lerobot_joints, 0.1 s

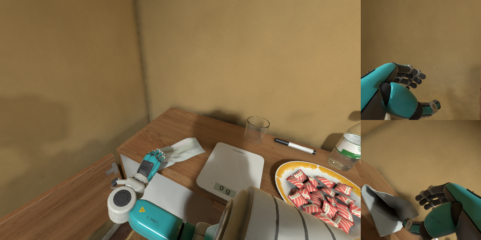R joints 12 13 -6 99 -75 -92 77, 322 -332 853, 10 -78 -62, 7 -62 78, 29, tips 10 12 82, 14 50 83, 3 51 83, -8 51 80, -18 52 72. L joints -19 19 5 106 65 3 5, 339 210 792, 76 -45 -47, -64 -63 -44, 35, tips 10 -9 82, 14 -53 83, 2 -54 83, -8 -54 80, -18 -55 72. Torso joints 313. Head -60 33. Camera 90 -77 1224, 42 -73 -55, -87 -50 0
{"right_j1.pos": 11.7, "right_j2.pos": 13.1, "right_j3.pos": -6.4, "right_j4.pos": 99.3, "right_j5.pos": -74.8, "right_j6.pos": -91.8, "right_j7.pos": 77.0, "right_grip.pos": 46, "right_thumb_x.pos": 9.7, "right_thumb_y.pos": 11.6, "right_thumb_z.pos": 81.8, "right_index_x.pos": 13.6, "right_index_y.pos": 50.2, "right_index_z.pos": 82.6, "right_middle_x.pos": 2.7, "right_middle_y.pos": 50.5, "right_middle_z.pos": 82.5, "right_ring_x.pos": -8.0, "right_ring_y.pos": 50.6, "right_ring_z.pos": 80.5, "right_little_x.pos": -18.5, "right_little_y.pos": 51.9, "right_little_z.pos": 72.0, "left_j1.pos": -18.7, "left_j2.pos": 19.2, "left_j3.pos": 4.5, "left_j4.pos": 105.5, "left_j5.pos": 65.3, "left_j6.pos": 3.3, "left_j7.pos": 4.9, "left_grip.pos": 55, "left_thumb_x.pos": 9.6, "left_thumb_y.pos": -8.9, "left_thumb_z.pos": 81.9, "left_index_x.pos": 14.0, "left_index_y.pos": -53.3, "left_index_z.pos": 82.6, "left_middle_x.pos": 2.4, "left_middle_y.pos": -53.7, "left_middle_z.pos": 82.8, "left_ring_x.pos": -8.3, "left_ring_y.pos": -53.7, "left_ring_z.pos": 80.3, "left_little_x.pos": -18.3, "left_little_y.pos": -54.9, "left_little_z.pos": 72.3, "t1.pos": 313.4, "pan.pos": -60.0, "tilt.pos": 33.0}

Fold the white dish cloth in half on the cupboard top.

{"right_j1.pos": 8.4, "right_j2.pos": 16.9, "right_j3.pos": 0.6, "right_j4.pos": 108.2, "right_j5.pos": -65.6, "right_j6.pos": -88.6, "right_j7.pos": 70.0, "right_grip.pos": 47, "right_thumb_x.pos": 9.5, "right_thumb_y.pos": 11.2, "right_thumb_z.pos": 81.7, "right_index_x.pos": 13.6, "right_index_y.pos": 49.9, "right_index_z.pos": 82.5, "right_middle_x.pos": 2.8, "right_middle_y.pos": 50.0, "right_middle_z.pos": 82.7, "right_ring_x.pos": -8.1, "right_ring_y.pos": 50.3, "right_ring_z.pos": 80.4, "right_little_x.pos": -17.8, "right_little_y.pos": 51.4, "right_little_z.pos": 71.7, "left_j1.pos": -18.7, "left_j2.pos": 19.1, "left_j3.pos": 4.6, "left_j4.pos": 105.6, "left_j5.pos": 65.3, "left_j6.pos": 3.3, "left_j7.pos": 4.9, "left_grip.pos": 55, "left_thumb_x.pos": 9.7, "left_thumb_y.pos": -8.8, "left_thumb_z.pos": 81.9, "left_index_x.pos": 13.9, "left_index_y.pos": -52.9, "left_index_z.pos": 82.6, "left_middle_x.pos": 2.4, "left_middle_y.pos": -53.1, "left_middle_z.pos": 82.8, "left_ring_x.pos": -8.2, "left_ring_y.pos": -53.3, "left_ring_z.pos": 80.3, "left_little_x.pos": -18.3, "left_little_y.pos": -54.8, "left_little_z.pos": 72.3, "t1.pos": 313.4, "pan.pos": -59.9, "tilt.pos": 33.1}
